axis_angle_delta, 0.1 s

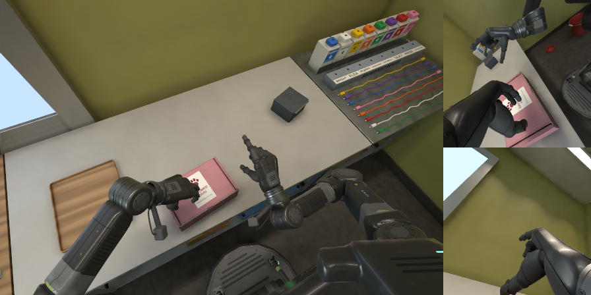R 437 -70 227, 93 10 -35, 36 -15 92, 72, tips 15 -12 123, 15 106 123, 7 44 74, -10 41 66, -21 39 60. L 399 155 158, 0 1 -100, -10 100 1, 40, tips 15 -19 124, 24 -74 125, 6 -74 126, -10 -40 66, -22 -39 60. Base. Camera 180 170 859, 42 -26 -87, -46 -89 4

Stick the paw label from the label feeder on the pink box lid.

right position: 0.0 0.0 0.0; rotation: 0.90 0.07 -0.44 0.1; gripper: 7.2; thumb: 0.0 0.0 0.0; index: 0.0 0.0 0.0; middle: 0.0 0.0 -0.1; ring: 0.0 0.0 -0.1; little: 0.0 0.0 0.0
left position: -0.2 5.1 1.4; rotation: 0.60 0.78 -0.19 0.2; gripper: 4.0; thumb: 0.0 0.0 0.0; index: 0.0 0.0 0.0; middle: 0.1 0.0 0.0; ring: 0.0 -0.1 -0.1; little: 0.0 0.0 -0.1
base: 0.0 0.0 0.0
